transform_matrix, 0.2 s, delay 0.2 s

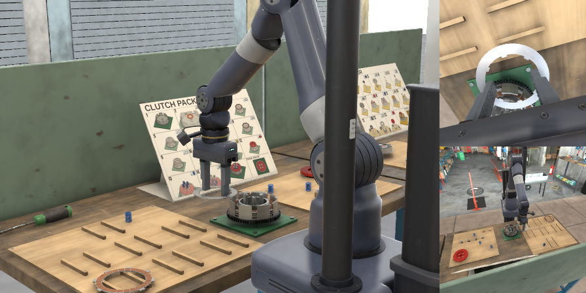R 445 40 965, 0 0 -100, 99 14 0, 55. Base. Camera -747 916 1422, 78 -58 -23, -60 -80 -2
matrix: -0.145 0.989 0.004 0.445 0.989 0.145 0.002 0.040 0.001 0.004 -1.000 0.965; gripper: 0.055
base: 0.000 0.000 0.000

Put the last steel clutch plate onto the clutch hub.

matrix: -0.134 0.991 0.003 0.421 0.991 0.134 0.002 -0.045 0.001 0.003 -1.000 0.959; gripper: 0.058
